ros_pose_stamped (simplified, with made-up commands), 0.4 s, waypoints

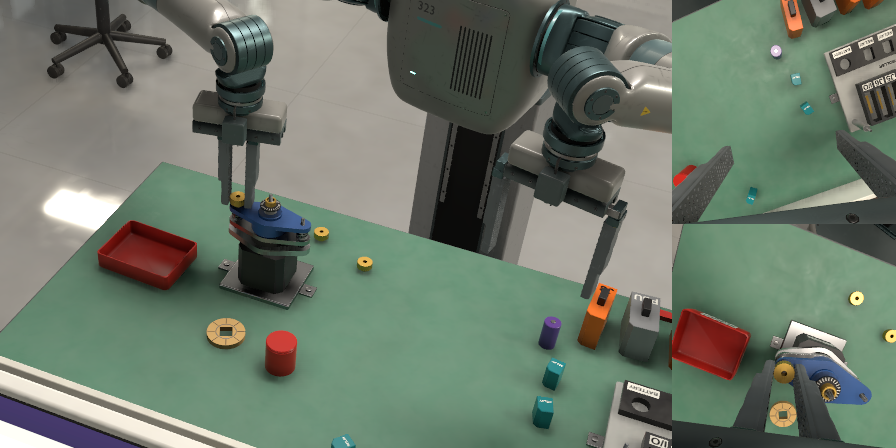R 592 -103 150, 0 0 -100, -42 91 0, 24. L 582 371 265, 0 0 -100, 0 100 0, 128. Camera 1545 633 1051, -68 -40 -62, -56 83 8
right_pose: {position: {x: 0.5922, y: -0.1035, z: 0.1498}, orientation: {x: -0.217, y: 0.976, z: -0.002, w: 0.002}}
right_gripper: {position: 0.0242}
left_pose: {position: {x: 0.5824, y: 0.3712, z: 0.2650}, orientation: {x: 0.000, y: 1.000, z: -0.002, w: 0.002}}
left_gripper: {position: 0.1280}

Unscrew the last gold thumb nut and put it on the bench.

right_pose: {position: {x: 0.5907, y: -0.1031, z: 0.1493}, orientation: {x: -0.057, y: 0.998, z: -0.002, w: 0.001}}
right_gripper: {position: 0.0392}
left_pose: {position: {x: 0.5823, y: 0.3712, z: 0.2645}, orientation: {x: 0.000, y: 1.000, z: 0.000, w: -0.001}}
